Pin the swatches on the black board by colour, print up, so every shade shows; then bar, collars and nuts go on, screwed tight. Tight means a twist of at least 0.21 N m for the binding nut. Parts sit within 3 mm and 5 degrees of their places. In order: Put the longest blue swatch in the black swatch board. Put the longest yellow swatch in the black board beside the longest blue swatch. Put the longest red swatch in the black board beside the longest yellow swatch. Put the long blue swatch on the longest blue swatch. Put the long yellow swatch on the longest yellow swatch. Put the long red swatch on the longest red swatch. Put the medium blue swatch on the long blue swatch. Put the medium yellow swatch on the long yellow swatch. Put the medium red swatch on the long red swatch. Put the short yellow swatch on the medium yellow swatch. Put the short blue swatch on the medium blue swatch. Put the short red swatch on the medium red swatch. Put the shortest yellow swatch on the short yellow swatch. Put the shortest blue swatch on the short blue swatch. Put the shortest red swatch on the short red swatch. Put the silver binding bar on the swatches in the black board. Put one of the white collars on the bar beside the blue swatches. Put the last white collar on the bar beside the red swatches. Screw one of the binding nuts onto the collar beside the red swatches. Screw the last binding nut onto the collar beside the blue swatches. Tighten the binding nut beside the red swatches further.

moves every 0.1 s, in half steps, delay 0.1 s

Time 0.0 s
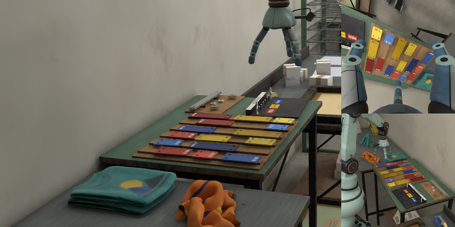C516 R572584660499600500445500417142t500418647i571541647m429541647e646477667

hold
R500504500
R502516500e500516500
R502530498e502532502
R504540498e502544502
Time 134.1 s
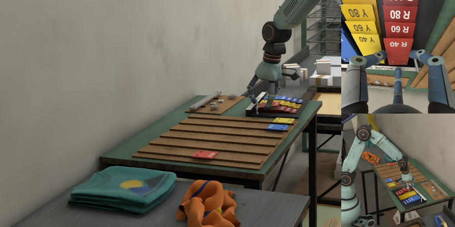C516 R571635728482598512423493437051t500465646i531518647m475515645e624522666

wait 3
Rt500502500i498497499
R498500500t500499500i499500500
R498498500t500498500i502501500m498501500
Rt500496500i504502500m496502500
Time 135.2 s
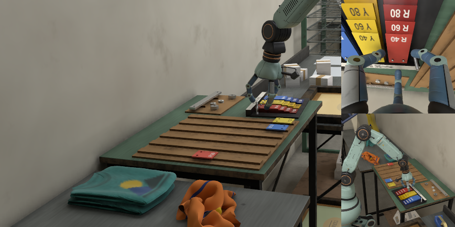C516 R570634728482598512423493437061t500460647i535520647m470518645e624521665

R500468500m497501501
R502456496m498501500
R505460476500502502500
R507472452500504506500
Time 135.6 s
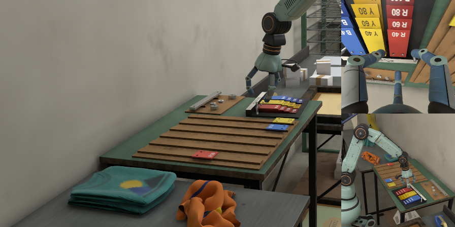C516 R571627728481597513423493437065t500460647i535521647m465520646e626520662

R513484419500506508500
R518496393501508510500
R519504381501508512500
R517510387501508512500
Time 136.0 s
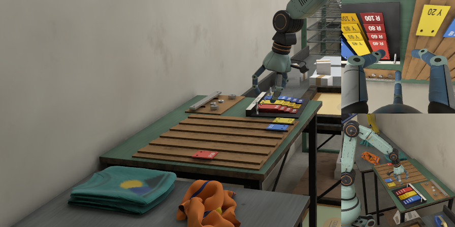C516 R574624708475596515420488441065t500460647i536521647m465520646e637515650

R515520411499506510500
R510528437498504506500
R506528468
R501524488
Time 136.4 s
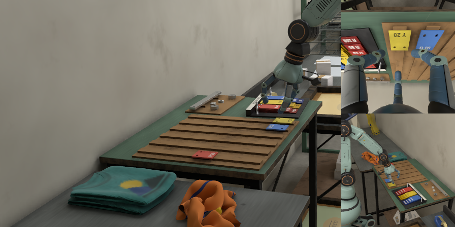C516 R576629691470594516419484444065t500460647i536521647m465520646e648513642

R500514496
hold
R500502500
R500500500500500502500
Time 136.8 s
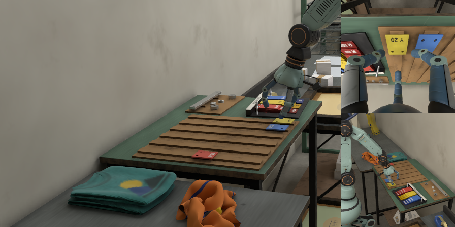C516 R576631690470594516419483444065t500460647i536521647m465520646e647513643

hold
R500500500
hold
hold
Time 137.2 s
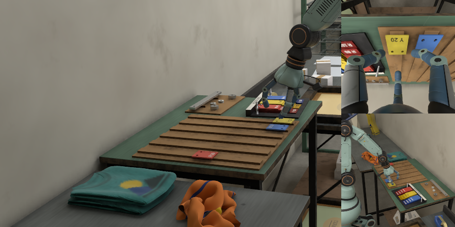C516 R576631690469594516419483444065t500460647i536521647m465520646e647513643

hold
R500508504
R500516506500498500500
R498524504
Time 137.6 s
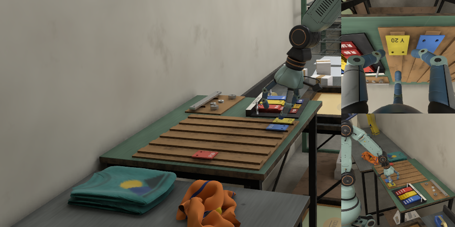C516 R576633691469594516419483444065t500460647i536521647m465520646e646513643

R498526502
R500522502
R502518500
hold
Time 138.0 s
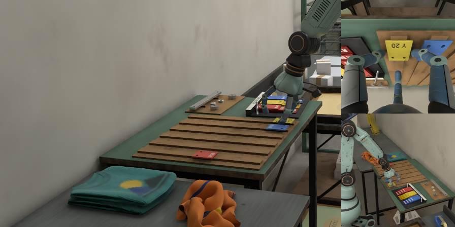C516 R576638691469594516419483444065t500460647i536521647m465520646e642514646

hold
R500502500t500499500
hold
Rt500505500i496497500m504498500
hold
Ri496497500
Rt500504500i496497500m504498500
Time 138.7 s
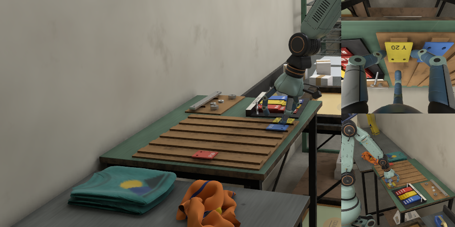C516 R576638691469594516419483444059t500463646i533520647m467519646e641514647

Rt500502500i498498500m501499500
Rt500504499i495496499m505497499
hold
Rt500506499i494495498m504497499
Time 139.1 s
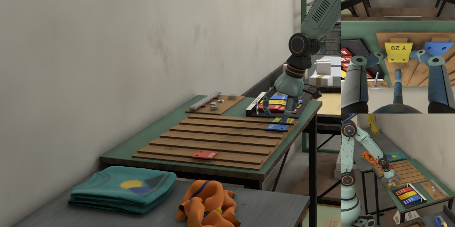C516 R576638691469594516419483444053t500465647i531519647m472516646e641514647

R500496500
R498488500
R500472500
R500456502
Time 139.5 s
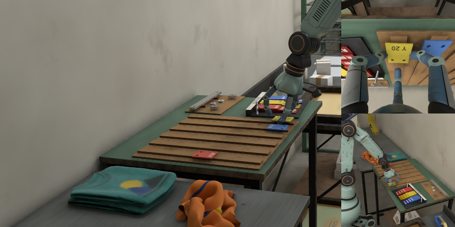C516 R576637691469594516419483444050t500466647i530520646m474514645e642514646

R498448508498500498500
R497450522
R497462550498498496500i496493499m501500500
R496480576498496494500
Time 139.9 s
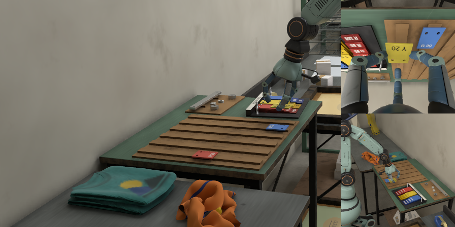C516 R576626695470594515419483444050t500466647i530520646m474514645e647513642

R494492599496496492500
R494498611495496490500
R495502618497496490500
R495504618497496490500
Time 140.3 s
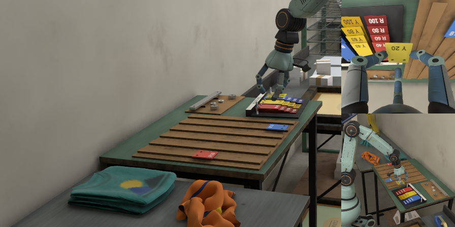C516 R575624717476596510420486441050t500466647i531519647m475514645e636515651

R494510611497496490500
R494518601498496492500
R496528574500498494500
R499534546502500496500
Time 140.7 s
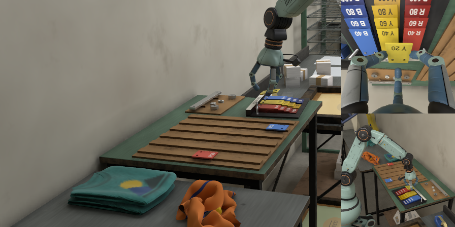C516 R574627740482598507421490439050t500466647i531519647m475514645e625522669

R499528520502500498500
R498520506
hold
hold
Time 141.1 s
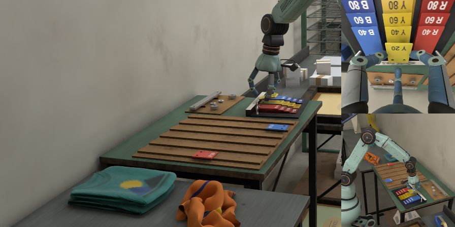C516 R574632744484598507421491439050t500466647i531519647m475514645e621526675

R500500500
hold
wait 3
R500502498500498500500
R502508498
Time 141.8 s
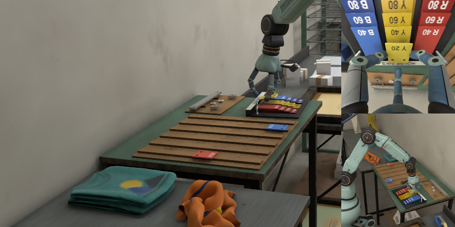C516 R574632744483598507421491439050t500466647i531519647m475514645e621526675

R502510500500498498500
R500510500
R498508500
R500506500
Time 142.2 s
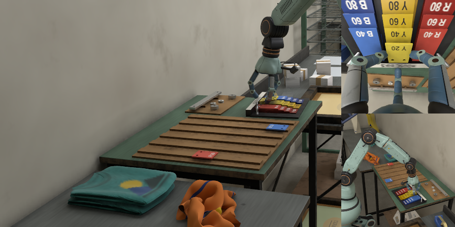C516 R574634744484599507422492438050t500466647i531519647m475514645e621526676

R500504500
hold
hold
hold
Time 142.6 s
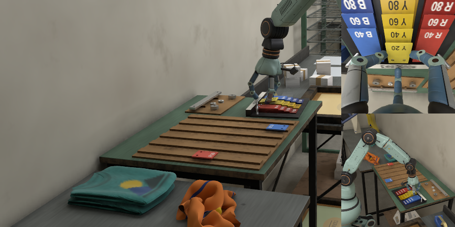C516 R574635744484598507422492438050t500465647i531519647m475514645e620527676

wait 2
Rt500502499i498496499
R498500500t500501500i499500500
Rt500498500i502501500m498501500
R500498500t500496500i504502500m496502500
R500496500t500494500i506503500m492505501
R500494500t500494500i504501500m492505501
R500490500t500496500
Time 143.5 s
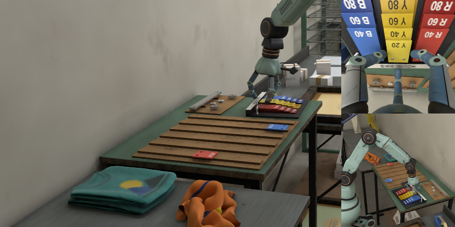C516 R574635744484598507422492438058t500462647i534521647m471516645e620527676

R500484500t500499500i499499500
R500470500t500501500i499499500m498501501
R500456496500504500500
R501460484500522502500
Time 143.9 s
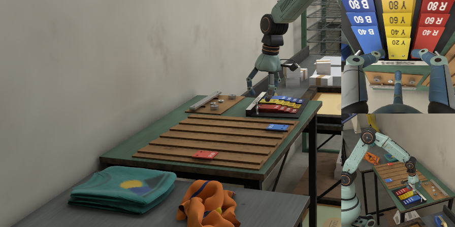C516 R574631744484598507422492438066t500458647i536521647m466520646e621526675

R500472468500542502500
R501484446502566502500
R502494428504586502500
R499498422504594502500
